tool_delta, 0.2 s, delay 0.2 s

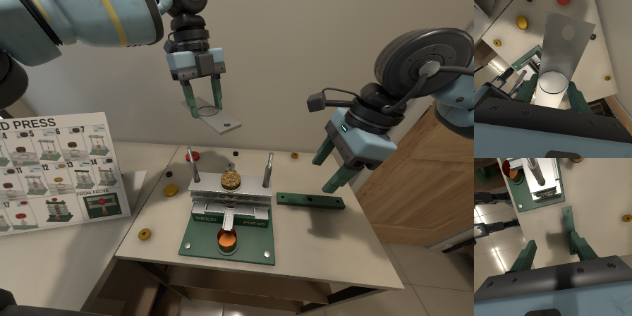R 186 250 230, -17 99 2, 9 0 100, 68. L -75 173 376, 10 99 -13, 79 0 62, 57. Base. Head 5 42. Camera 450, 0 67 74, 100 0 0

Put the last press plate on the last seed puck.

R500500500 L448489453494500468486 B500500500
